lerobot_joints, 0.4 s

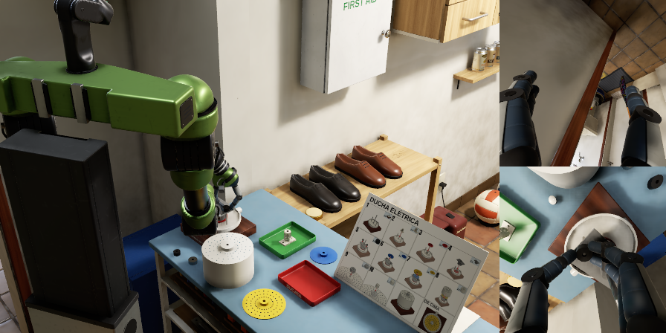R joints -22 24 80 -41 -103 -95, 594 -90 1002, 0 0 -100, -29 96 0, 17, tips 0 -17 145, 12 16 147, -12 17 146. L joints 41 36 77 -30 -114 -46, 532 686 1112, 33 34 -88, -94 6 -33, 126, tips 0 75 145, 12 -74 147, -12 -74 147. Torso joints 771. Base. Camera -994 -765 2129, 82 30 -49, 34 -94 -2
{"right_j1.pos": -21.8, "right_j2.pos": 23.7, "right_j3.pos": 79.6, "right_j4.pos": -41.0, "right_j5.pos": -103.0, "right_j6.pos": -94.8, "right_grip.pos": 14, "right_thumb_x.pos": 0.0, "right_thumb_y.pos": -17.4, "right_thumb_z.pos": 145.0, "right_index_x.pos": 11.5, "right_index_y.pos": 16.3, "right_index_z.pos": 146.6, "right_middle_x.pos": -11.5, "right_middle_y.pos": 17.5, "right_middle_z.pos": 146.5, "left_j1.pos": 41.0, "left_j2.pos": 36.4, "left_j3.pos": 76.8, "left_j4.pos": -30.0, "left_j5.pos": -113.9, "left_j6.pos": -46.1, "left_grip.pos": 100, "left_thumb_x.pos": 0.0, "left_thumb_y.pos": 75.2, "left_thumb_z.pos": 145.4, "left_index_x.pos": 11.5, "left_index_y.pos": -74.1, "left_index_z.pos": 146.5, "left_middle_x.pos": -11.5, "left_middle_y.pos": -74.1, "left_middle_z.pos": 146.5, "t1.pos": 771.5, "forward.pos": 0.0, "left.pos": 0.0, "turn_left.pos": 0.0}

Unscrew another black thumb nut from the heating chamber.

{"right_j1.pos": -18.9, "right_j2.pos": 14.8, "right_j3.pos": 92.7, "right_j4.pos": -23.5, "right_j5.pos": -75.0, "right_j6.pos": -143.7, "right_grip.pos": 0, "right_thumb_x.pos": 0.0, "right_thumb_y.pos": -3.0, "right_thumb_z.pos": 138.5, "right_index_x.pos": 11.5, "right_index_y.pos": 3.7, "right_index_z.pos": 141.8, "right_middle_x.pos": -11.5, "right_middle_y.pos": 4.7, "right_middle_z.pos": 142.0, "left_j1.pos": 41.0, "left_j2.pos": 36.4, "left_j3.pos": 76.7, "left_j4.pos": -30.0, "left_j5.pos": -113.9, "left_j6.pos": -46.1, "left_grip.pos": 100, "left_thumb_x.pos": 0.0, "left_thumb_y.pos": 75.2, "left_thumb_z.pos": 145.4, "left_index_x.pos": 11.5, "left_index_y.pos": -74.1, "left_index_z.pos": 146.5, "left_middle_x.pos": -11.5, "left_middle_y.pos": -74.1, "left_middle_z.pos": 146.5, "t1.pos": 771.6, "forward.pos": 0.0, "left.pos": 0.0, "turn_left.pos": 0.0}
